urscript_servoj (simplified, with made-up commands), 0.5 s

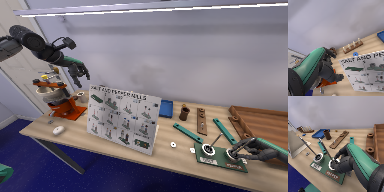R joints 111 96 -136 101 158 -43 -36, 389 -330 66, -14 77 -62, 98 17 -1, 6, tips 15 32 124, 15 62 126, 7 44 68, -10 41 60, -22 40 55. L joints 78 89 -53 111 81 -76 36, 469 407 287, 0 -10 -100, -98 -21 2, 43, tips 15 -7 124, 15 -87 126, 6 -43 74, -10 -40 66, -22 -39 60. Torso joints 291. Base. Camera 122 20 510, 78 19 -60, 22 -98 -2
right: servoj([1.9389, 1.6791, -2.3784, 1.7549, 2.7533, -0.7427, -0.6324])
right: rq_move(239)
right: set_thumb([0.015, 0.032, 0.124])
right: set_index([0.015, 0.062, 0.126])
right: set_middle([0.007, 0.044, 0.068])
right: set_ring([-0.010, 0.041, 0.060])
right: set_little([-0.022, 0.040, 0.055])
left: servoj([1.3550, 1.5469, -0.9215, 1.9297, 1.4098, -1.3342, 0.6280])
left: rq_move(140)
left: set_thumb([0.015, -0.007, 0.124])
left: set_index([0.015, -0.087, 0.126])
left: set_middle([0.006, -0.043, 0.074])
left: set_ring([-0.010, -0.040, 0.066])
left: set_little([-0.022, -0.039, 0.060])
set_torso([0.291])
set_base([0.000, 0.000, 0.0000])

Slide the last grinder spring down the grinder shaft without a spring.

right: servoj([1.9050, 1.4862, -2.2857, 1.5692, 2.7888, -0.8955, -0.6958])
right: rq_move(219)
right: set_thumb([0.015, 0.027, 0.124])
right: set_index([0.015, 0.067, 0.126])
right: set_middle([0.006, 0.044, 0.072])
right: set_ring([-0.010, 0.041, 0.065])
right: set_little([-0.021, 0.039, 0.059])
left: servoj([1.3306, 1.3381, -0.9675, 1.6076, 1.0345, -1.3799, 0.3654])
left: set_little([-0.021, -0.039, 0.060])
set_torso([0.287])
set_base([0.000, 0.000, 0.0001])
